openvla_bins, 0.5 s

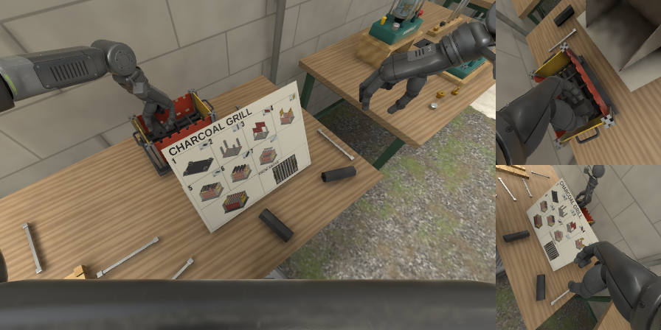R 301 -135 500, 0 53 85, -95 -27 16, 40, tips 15 19 124, 23 74 126, 7 74 125, -10 41 67, -21 39 60. L -273 -119 676, -29 72 63, -73 26 -63, 29, tips 15 -22 124, 24 -66 125, 7 -67 126, -10 -42 56, -22 -41 51. Base. Head 0 58. Camera 1456, 0 -53 -85

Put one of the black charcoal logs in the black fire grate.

128 128 128 128 128 128 106 128 128 128 128 128 128 128 128 128 128 128 128 128 128 128 125 139 141 129 127 126 38 128 128 128 128 128 128 128 128 128 128 128 128 128 128 128 128 128 128 128 128
